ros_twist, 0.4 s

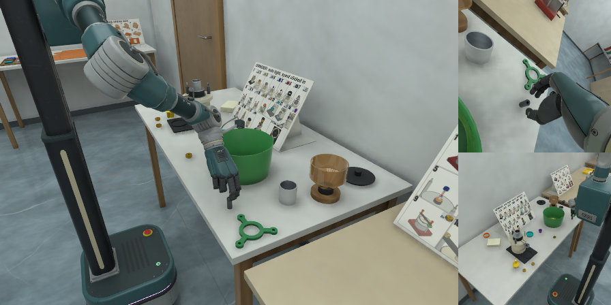R 331 -469 799, -2 -1 -100, 1 -100 1, 32, tips 14 23 124, 24 70 125, 6 70 126, -10 40 66, -22 39 59. Base. Camera 36 -1141 1333, 36 80 -48, 90 -43 -4

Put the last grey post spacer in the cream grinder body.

twist: {linear: {x: 0.008, y: 0.000, z: -0.054}, angular: {x: 0.00, y: 0.00, z: 0.00}}
gripper: {position: 0.019}
thumb: {thumb_x: 0.000, thumb_y: 0.012, thumb_z: 0.000}
index: {index_x: 0.000, index_y: -0.010, index_z: -0.001}
middle: {middle_x: 0.000, middle_y: -0.013, middle_z: 0.000}
ring: {ring_x: -0.001, ring_y: -0.001, ring_z: 0.000}
little: {little_x: 0.000, little_y: 0.001, little_z: 0.002}
cmd_vel: {linear: {x: 0.000, y: 0.000}, angular: {z: 0.000}}
